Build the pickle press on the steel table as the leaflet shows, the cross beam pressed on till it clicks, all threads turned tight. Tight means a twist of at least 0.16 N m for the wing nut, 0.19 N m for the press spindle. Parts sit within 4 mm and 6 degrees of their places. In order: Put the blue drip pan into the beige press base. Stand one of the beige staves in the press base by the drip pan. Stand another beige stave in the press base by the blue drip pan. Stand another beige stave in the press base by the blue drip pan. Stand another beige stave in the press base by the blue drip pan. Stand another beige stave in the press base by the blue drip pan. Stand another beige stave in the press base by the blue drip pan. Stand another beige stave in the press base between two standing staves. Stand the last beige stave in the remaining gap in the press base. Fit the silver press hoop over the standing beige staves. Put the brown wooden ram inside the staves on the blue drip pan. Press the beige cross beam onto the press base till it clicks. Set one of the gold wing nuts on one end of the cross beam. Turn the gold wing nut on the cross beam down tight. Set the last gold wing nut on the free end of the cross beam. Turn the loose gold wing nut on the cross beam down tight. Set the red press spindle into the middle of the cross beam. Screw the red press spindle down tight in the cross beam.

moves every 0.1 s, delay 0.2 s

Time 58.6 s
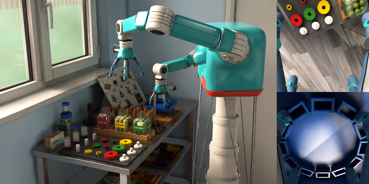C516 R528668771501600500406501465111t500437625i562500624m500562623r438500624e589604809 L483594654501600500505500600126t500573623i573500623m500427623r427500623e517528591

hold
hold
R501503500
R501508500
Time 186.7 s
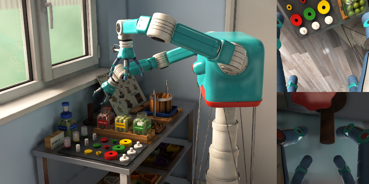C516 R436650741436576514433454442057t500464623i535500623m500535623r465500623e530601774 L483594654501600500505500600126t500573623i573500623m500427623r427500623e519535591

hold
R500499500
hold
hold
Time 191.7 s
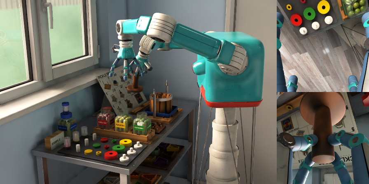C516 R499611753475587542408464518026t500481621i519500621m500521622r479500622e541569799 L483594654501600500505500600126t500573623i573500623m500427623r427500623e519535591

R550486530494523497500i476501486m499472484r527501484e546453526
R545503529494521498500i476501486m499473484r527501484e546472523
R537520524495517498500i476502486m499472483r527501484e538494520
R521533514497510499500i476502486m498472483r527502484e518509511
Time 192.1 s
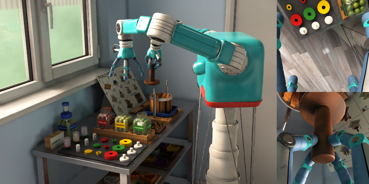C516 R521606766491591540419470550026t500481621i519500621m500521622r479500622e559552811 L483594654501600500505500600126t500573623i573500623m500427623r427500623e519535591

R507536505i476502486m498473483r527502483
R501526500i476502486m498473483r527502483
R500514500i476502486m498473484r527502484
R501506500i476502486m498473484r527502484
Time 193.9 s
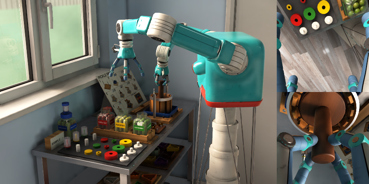C516 R529637771497594535426474562026t500481621i519500621m500521621r479500621e562565814 L483594654501600500505500600126t500573623i573500623m500427623r427500623e519535591

R501529500i477502487m497473484r527502484
R501522500i477502486m497473483r527502483
R501516500i477502486m497473483r527502483e496507498
R501509500i477502486m497473483r527502483
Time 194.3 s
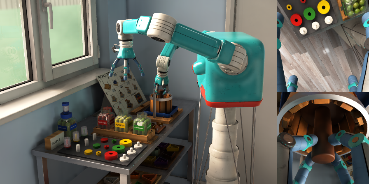C516 R529651771497594535426474562026t500481621i519500621m500521621r479500622e560573813 L483594654501600500505500600126t500573623i573500623m500427623r427500623e519535591

Ri477502486m497473483r527502483
Ri477502487m497473483r528502483
Ri477502487m497472483r528502483
Rt500514492i478502487m498474484r526502484
Rt500507497i489501495m498486494r514501494
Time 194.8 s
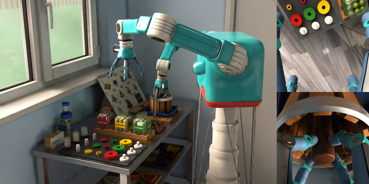C516 R529653771497594535426474562027t500480621i520500621m500521622r479500622e559574813 L483594654501600500505500600126t500573623i573500623m500427623r427500623e519535591

Rt500499500i500500501m500500501r500500501
Rt500499500i501500500m500501500r499500500
R501499500t500498500i502500500m500502500r498500500
Rt500497500i503500499m500503499r497500499
Rt500497500i503500500
hold
Rt500497501i504500501m500502501r498500501
R500495500t500496501i504500501m500503501r497500501
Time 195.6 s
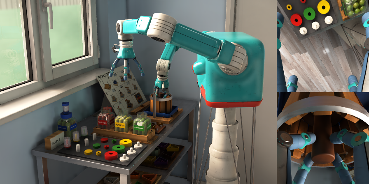C516 R529653771497594535426474562036t500476622i524500622m500525622r475500622e559574813 L483594654501600500505500600126t500573623i573500623m500427623r427500623e519535591

R500490500i504500501
R500485500t500497501i503500501m500502501
R501480500i503500501m500502501r498500501
R494475508498504499500t500490500i510500500m500510500r490500500
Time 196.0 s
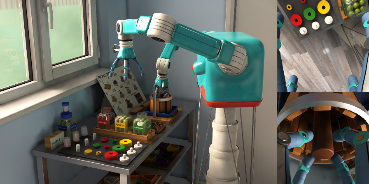C516 R529650771497594535426474562042t500472623i528500623m500528623r472500623e560572813 L483594654501600500505500600126t500573623i573500623m500427623r427500623e519535591

R483471520494509499500t500486500i514500500m500514500r486500500
R473479533490515500500r488500500
R465492543487519501500
R462505547486521502500
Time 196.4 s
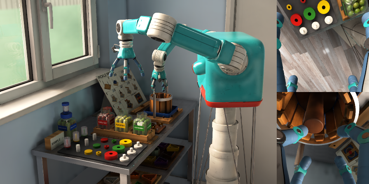C516 R522640779501596527434481573066t500459623i539500623m500540623r461500623e567563816 L483594654501600500505500600126t500573623i573500623m500427623r427500623e519535591

R462514548487521504500
R467526542489518504500i501500500
R474539534491515504500
R483547522494510503500
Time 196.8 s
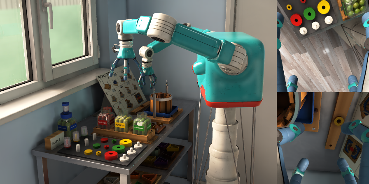C516 R506646798503600506460495592071t500458623i542500623m500542623r458500623e568566817 L483594654501600500505500600126t500573623i573500623m500427623r427500623e519535591

R492548511498505502500e487526494
R498541504e490520494
R501527501
R502514500500500500500
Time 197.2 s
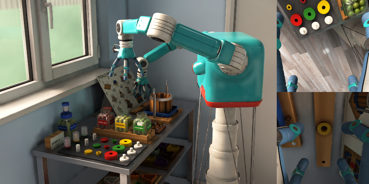C516 R501666804500600500470500595071t500458623i542500623m500542623r458500623e563577815 L483594654501600500505500600126t500573623i573500623m500427623r427500623e519535591

hold
hold
hold
R500500500
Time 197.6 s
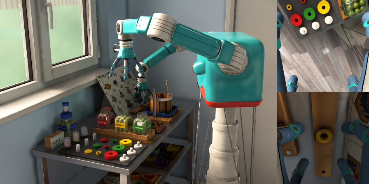C516 R501670804500600500470500595071t500458623i542500623m500542623r458500623e562579814 L483594654501600500505500600126t500573623i573500623m500427623r427500623e519535591

R499506499
R499514499
R500518499
R500518500
R501515500500500501500
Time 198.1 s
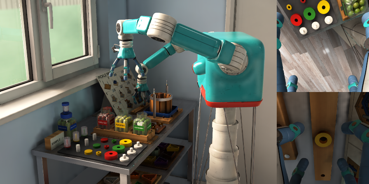C516 R500675804500600500470500595071t500458623i542500623m500542623r458500623e561583813 L483594654501600500505500600126t500573623i573500623m500427623r427500623e519535591

R501512500
hold
R500500500
Rt500504500i496500500m500496500r504500500
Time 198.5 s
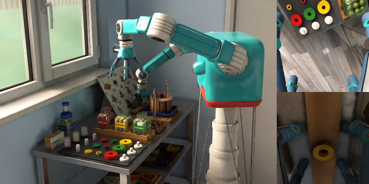C516 R500682804500600500470500595071t500458623i542500623m500542623r458500623e560586812 L483594654501600500505500600126t500573623i573500623m500427623r427500623e519535591

Rt500512500i488500500m500488500r512500500
Rt500512500i488500500m500488500r512500500
Rt500505499i492500499m500492499r508500499
Rt500518493i473500489m500473489r527500489
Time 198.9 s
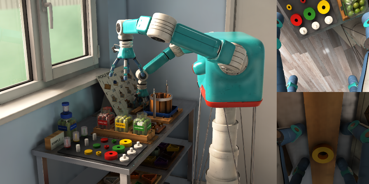C516 R500682804500600500470500595057t500465623i536500623m500536623r464500623e560587811 L483594654501600500505500600126t500573623i573500623m500427623r427500623e519535591

Rt500533483i455500472m500455472r545500472
Rt500539476i450500461m500450461r550500461
R501498500t500537477i452500463m500452463r548500463
Rt500535479i453500465m500453465r547500465
Rt500534480i453500466m500454466r547500466
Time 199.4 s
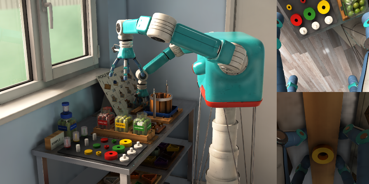C516 R500682804500600500470500595049t500469622i532500622m500532622r468500622e560587811 L483594654501600500505500600126t500573623i573500623m500427623r427500623e519535591

Ri454500467r546500467
hold
hold
Rm500454467
R500497500t500533481i454500468
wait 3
R501492500
